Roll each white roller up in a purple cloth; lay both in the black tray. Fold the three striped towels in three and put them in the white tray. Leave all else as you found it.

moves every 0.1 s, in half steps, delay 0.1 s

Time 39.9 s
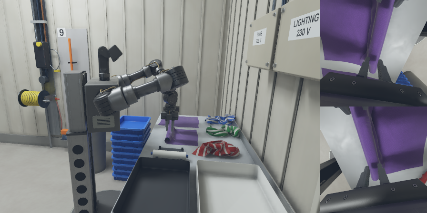C515 R515624568501600500599499485023e521529512 L519624603500600500401500515024e492526651

R470500505 L470500505
R480500503 L480500503
R488500502 L490500502
hold
hold
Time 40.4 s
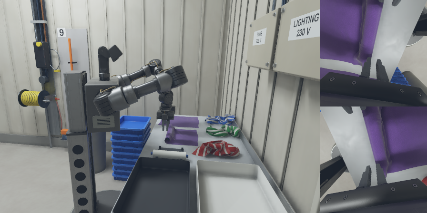C515 R510624568501600500599499485015e521529514 L514624603500600500401500515016e492526653

L500500500500500500497
L500500500500500500497
hold
L500500500500500500497
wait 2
R500504500 L498502500
R500508500 L498506500
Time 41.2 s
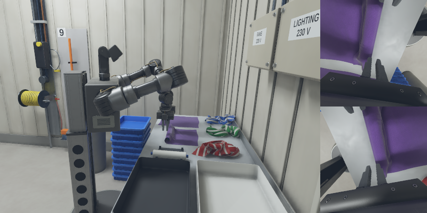C515 R510624569500600500599500485015e521529514 L515624603500600500401500515013e492526653

R502512500 L500512500
R502516500 L502516500
R502516500 L500518500
R500516500 L500516500
R500512500 L500512500
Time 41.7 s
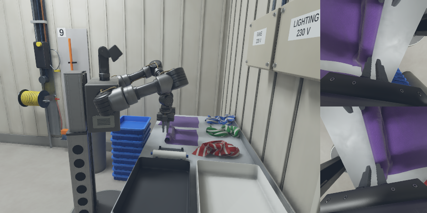C515 R510627568500600500599500485015e522532514 L514627603500600500401500515013e493529653

R500510500 L500510500
R500508500 L498508500
L500506500
R504504498 L504502498
R510502498 L510500498
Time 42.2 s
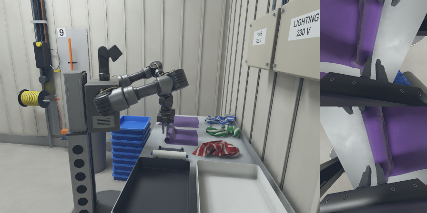C515 R510629569501600500599499485015e522533515 L515629603501600500401500515013e493530653

R514500496 L514498498
R516500497 L518498497
R520500495 L520498497
R522500495 L522498497
R524500495 L522500497
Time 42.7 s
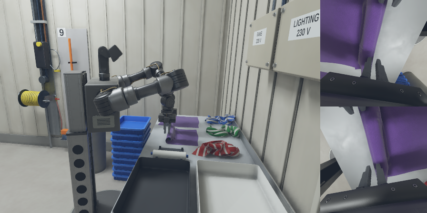C515 R514629568501600500599499485015e523533513 L519629603500600500401500515013e494530651

R526500495 L524500497
R528502495e500496494 L526500495
R528502495 L528500495
R528502495 L528502495
R528502495 L528502495
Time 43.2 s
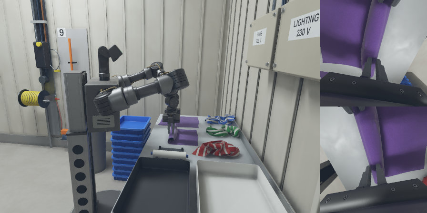C515 R521629567501600500599500485015e523533511 L525628602500600500401500515013e495531648

R528502495 L528502495e505502480
R528500495 L528500495e503498480
R528500495500500500497 L528498495
R528502495 L528500495
R528502495 L528502497
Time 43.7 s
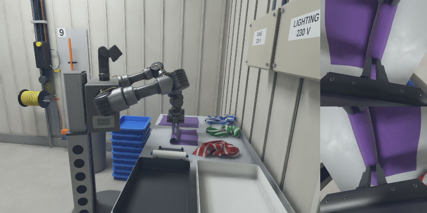C515 R528628566500600500599500485015e523533510 L532628601500600500401500515013e496532643

R528504495 L526502497
R526506497 L524504497
R522506497 L524506497
R520506497 L520506497
R518508497 L518506497
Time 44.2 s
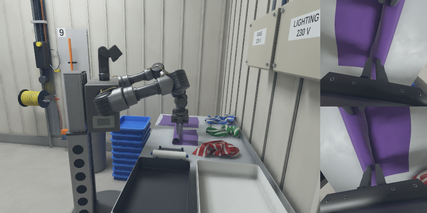C515 R534628565500600500599500485012e523534510 L539628600500600500401500515013e498533639

R514508496 L514508498
R510508498 L512508498
R506506498
hold
hold
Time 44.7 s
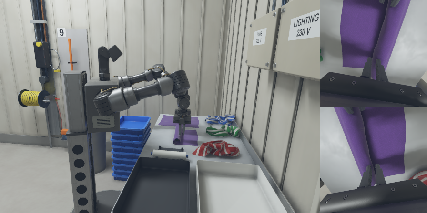C515 R537629564500600500599500485012e524535510 L542629599500600500401500515012e498534637

hold
hold
R500496500 L500498500
R500490500 L500492500
R502484500 L500486500
R500482500 L498482500
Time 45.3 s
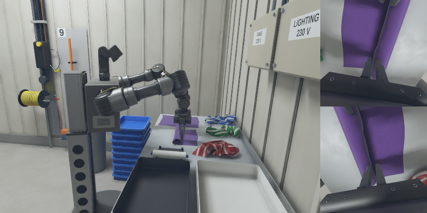C515 R538628564500600500599500485013e523534509 L542628599500600500401500515013e498533637

R494486502 L494484502
R486490502 L488490502
R478494503 L478492503
R470494505e496488502 L470494505
R466494507 L468494507
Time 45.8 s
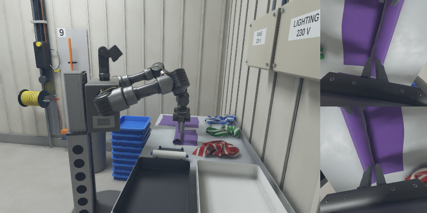C515 R534625565500600500599500485013e523532509 L538625600500600500401500515013e497531641

R464496507 L466498505
R466502505 L466502505
R466508505 L466508505
R470512505 L472512505
R476516505 L476516503
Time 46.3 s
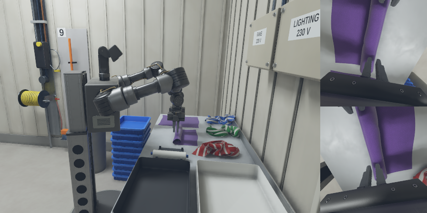C515 R526626566500600500599500485013e522532510 L530626601501600500401501515013e495530646

R486516502 L486516502e500502506
R494514500 L496514500
R500512500 L500510500
R502510500 L500510500
R506502500 L504504500
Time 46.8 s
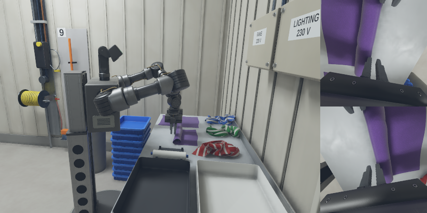C515 R523629567500600500599500485013e523534511 L528629601500600500401500515013e496531647

R510498498 L510498498
R514496496 L514494496
R516496497 L518494497
R520496497 L520496497
R524496497 L522496497
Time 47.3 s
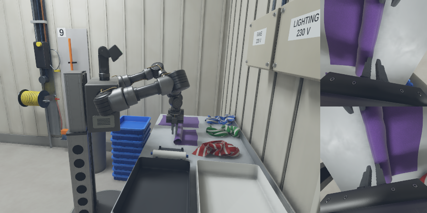C515 R526629566500600500599500485013e523534510 L531629601500600500401500515013e496532644

R524496495 L524498497
R526498495 L528498495
R528500495 L528500495
R530500495 L528500495
R530500495 L530500495500500500500
